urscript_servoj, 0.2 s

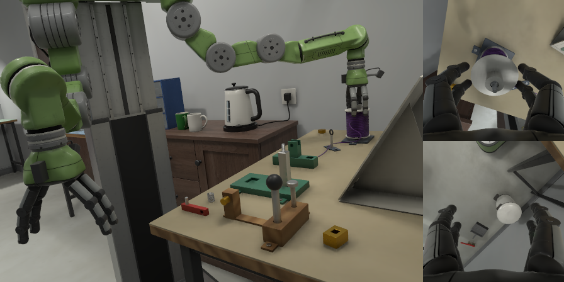R joints 17 -21 75 56 125 142 52, 461 -314 80, 0 0 -100, 57 82 0, 126, tips 18 -74 147, 18 74 147, -18 74 147, -18 -74 147. L joints 60 39 42 15 40 -118 112, 378 704 113, 0 0 -100, 66 -75 0, 86, tips 19 51 147, 18 -51 147, -18 -51 147, -18 51 147. Torso joints 702. Base. Camera 1053 -365 322, -82 52 -22, 55 82 -12
servoj([0.3033, -0.3649, 1.3055, 0.9785, 2.1807, 2.4732, 0.9081]) # right
rq_move(0) # right
set_thumb([0.018, -0.074, 0.147]) # right
set_index([0.018, 0.074, 0.147]) # right
set_middle([-0.018, 0.074, 0.147]) # right
set_ring([-0.018, -0.074, 0.147]) # right
servoj([1.0406, 0.6866, 0.7373, 0.2533, 0.6957, -2.0627, 1.9510]) # left
rq_move(81) # left
set_thumb([0.019, 0.051, 0.147]) # left
set_index([0.018, -0.051, 0.147]) # left
set_middle([-0.018, -0.051, 0.147]) # left
set_ring([-0.018, 0.051, 0.147]) # left
set_torso([0.702])
set_base([0.000, 0.000, 0.0000])

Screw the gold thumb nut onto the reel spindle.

servoj([0.3047, -0.3627, 1.2845, 0.9881, 2.1953, 2.4545, 0.9209]) # right
servoj([1.0532, 0.6180, 0.8385, 0.2995, 0.7677, -2.1851, 2.0054]) # left
set_thumb([0.019, 0.052, 0.146]) # left
set_ring([-0.018, 0.052, 0.147]) # left
set_torso([0.708])
set_base([0.000, 0.000, -0.0002])
